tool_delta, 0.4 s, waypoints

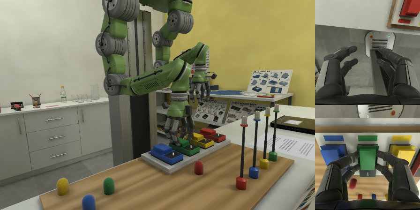R 77 244 652, 0 100 0, 75 0 66, 35, tips 18 -24 147, 18 27 146, -18 26 146, -18 -25 146. L 224 141 969, 0 100 0, -72 0 -70, 49, tips 18 33 147, 18 -32 147, -18 -32 147, -18 32 147. Base. Camera 1057, -1 17 99, 100 3 0

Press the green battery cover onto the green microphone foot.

R500500495500500500513t500493500i500507500m500507500r500493500 L501500500500500500501t500500501i500500500m500500500r500500500 B500500500
